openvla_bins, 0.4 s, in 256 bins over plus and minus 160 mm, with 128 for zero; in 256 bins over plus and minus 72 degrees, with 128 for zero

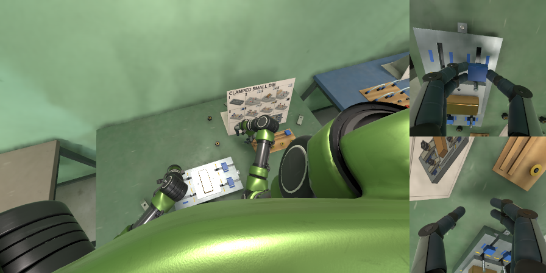R 226 4 878, 0 43 90, 77 58 -28, 45, tips 0 -32 146, 12 30 147, -12 30 147. L -132 222 767, 0 43 90, -31 -86 41, 28, tips 0 23 145, 12 -23 146, -12 -23 147. Base. Camera 890, 0 -43 -90

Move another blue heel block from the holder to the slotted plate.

128 135 143 128 128 128 92 128 128 128 128 128 128 128 128 128 128 135 142 128 128 128 27 128 128 128 128 128 128 128 128 128 128 128 128
